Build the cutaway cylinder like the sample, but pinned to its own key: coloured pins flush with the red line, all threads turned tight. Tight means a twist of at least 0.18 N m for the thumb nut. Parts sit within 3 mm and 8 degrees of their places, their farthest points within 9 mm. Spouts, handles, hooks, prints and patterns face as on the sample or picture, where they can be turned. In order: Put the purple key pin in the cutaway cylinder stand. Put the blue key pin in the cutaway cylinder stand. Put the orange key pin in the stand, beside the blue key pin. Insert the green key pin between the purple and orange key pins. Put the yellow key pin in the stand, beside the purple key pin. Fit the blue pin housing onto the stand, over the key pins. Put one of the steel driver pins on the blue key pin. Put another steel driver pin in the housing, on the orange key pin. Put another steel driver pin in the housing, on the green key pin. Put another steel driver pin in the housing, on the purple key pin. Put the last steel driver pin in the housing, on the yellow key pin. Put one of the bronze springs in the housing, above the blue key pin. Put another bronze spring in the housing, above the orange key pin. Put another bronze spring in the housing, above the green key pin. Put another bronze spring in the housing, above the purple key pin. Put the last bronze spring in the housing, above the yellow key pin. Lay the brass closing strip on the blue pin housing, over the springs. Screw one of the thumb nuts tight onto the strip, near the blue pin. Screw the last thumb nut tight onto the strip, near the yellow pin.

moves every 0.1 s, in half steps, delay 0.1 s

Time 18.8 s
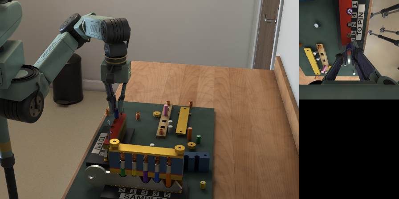C525 R478651555500600500401500516011e438614633

R500510500
R500510500
R500510500
R500512500
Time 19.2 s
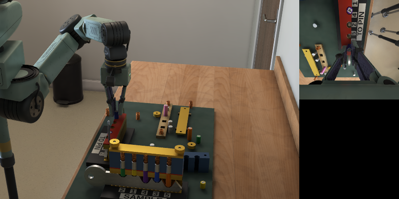C525 R478654555500600500401500516011e438615633

R500510500
R500510500
R500508500
R500506500
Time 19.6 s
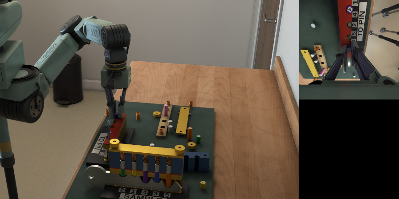C525 R478655555500600500401500516011e438616634

R500504500500500500511
hold
hold
hold
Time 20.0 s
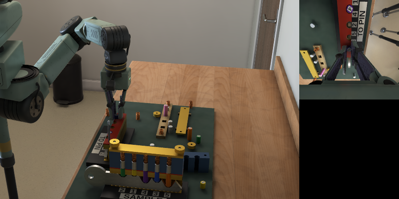C525 R478656555500600500401500516011e438616634

hold
hold
hold
hold
